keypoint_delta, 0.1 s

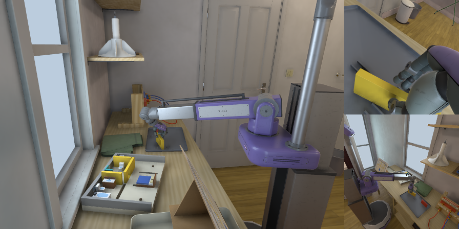R -75 591 1372, -9 97 24, 94 0 34, 24, tips 15 29 122, 24 67 124, 6 67 123, -9 31 78, -19 32 71. Base. Camera 1471, 0 30 95, 100 -1 0

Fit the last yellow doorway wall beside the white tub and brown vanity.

R500511500496500498505500501t500500500i500500500m500500500r500500500l501500500 B500500500
